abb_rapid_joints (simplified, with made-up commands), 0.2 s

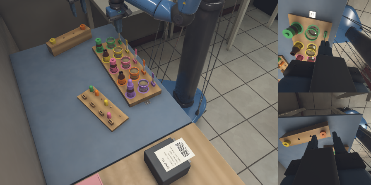R joints 4 8 100 0 -109 69, 481 -241 144, 0 0 -100, -95 -30 0, 46. L joints -49 2 102 0 -105 -31, 323 -63 117, 0 1 -100, -99 -17 0, 1. Torso joints 833. Base. Camera 555 880 792, -22 -60 -77, -94 34 0
T_ROB_R: MoveAbsJ [3.6,8.3,100.1,0.1,-108.5,68.8], v10, fine, tool0;
T_ROB_R: g_MoveTo 45.9;
T_ROB_L: MoveAbsJ [-49.1,2.5,102.2,-0.3,-104.8,-31.4], v10, fine, tool0;
T_ROB_L: g_MoveTo 1.0;
Set_torso [832.5];
Set_base [0.0,0.0,0.0];

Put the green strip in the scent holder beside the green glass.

T_ROB_L: MoveAbsJ [-49.6,2.9,101.2,0.0,-104.0,-31.1], v40, fine, tool0;
T_ROB_L: g_MoveTo 0.0;
Set_base [0.1,-0.1,0.0];
